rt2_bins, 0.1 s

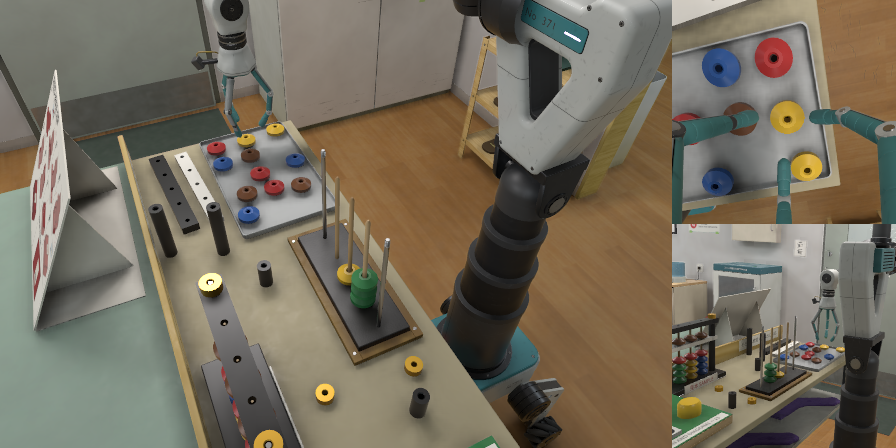R 371 -558 67, 0 1 -100, -67 -74 -1, 62, tips 0 -38 199, 33 19 200, -32 19 200. Base. Camera 607 465 765, -30 -63 -71, -91 42 0

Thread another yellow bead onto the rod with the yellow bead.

0 128 128 128 128 128 128 164 128 128 128 128 128 128 128 128 128 128 128 128
